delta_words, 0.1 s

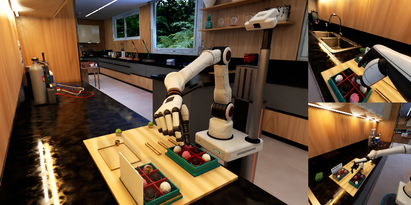R 108 327 647, 24 85 -47, -49 -31 -82, 20, tips 21 38 177, 22 95 178, 9 62 106, -14 58 94, -30 56 84. Camera 425, 0 27 96, 100 0 0

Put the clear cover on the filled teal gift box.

R down 7 away 1 open 1t500500500i499500500m500499500r500500499l500500499
